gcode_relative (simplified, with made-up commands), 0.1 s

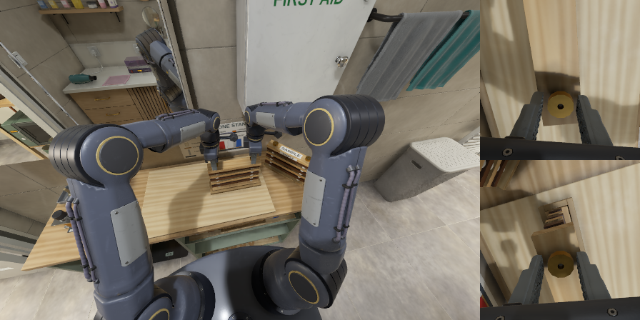R 500 -169 204, 0 0 -100, -98 18 0, 36. L 498 1 204, 0 0 -100, -98 18 0, 36. Base. Camera 49 -16 743, 63 -13 -76, -20 -98 0

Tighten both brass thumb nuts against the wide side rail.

T1 G91 G1 X-0.9 Y-0.3 Z-0.1 A0.1 B-0.1 C5.1 S35.8
T2 G91 G1 X0.6 Y-0.3 Z0.8 A0.1 B0.3 C5.5 S36.0
